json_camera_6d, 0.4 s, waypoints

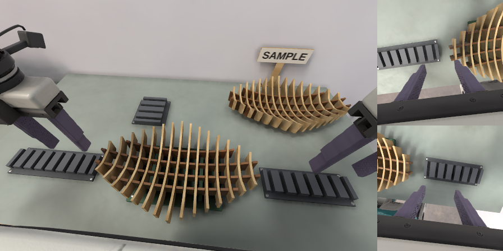R 283 77 294, 0 63 78, 100 7 -6, 70. L -279 41 362, 1 63 78, 100 7 -6, 69. Base. Camera 470, 0 -63 -78
{"right": {"position": [0.283, 0.077, 0.294], "rotation": [0.092, -0.774, 0.626, 0.996, 0.073, -0.056], "gripper": 0.070}, "left": {"position": [-0.279, 0.041, 0.362], "rotation": [0.090, -0.778, 0.622, 0.996, 0.067, -0.061], "gripper": 0.069}, "base": [0.000, 0.000, 0.000]}

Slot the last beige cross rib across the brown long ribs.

{"right": {"position": [0.283, 0.077, 0.294], "rotation": [0.093, -0.775, 0.626, 0.996, 0.073, -0.057], "gripper": 0.070}, "left": {"position": [-0.346, 0.031, 0.334], "rotation": [0.091, -0.776, 0.624, 0.996, 0.071, -0.057], "gripper": 0.070}, "base": [0.000, 0.000, 0.000]}
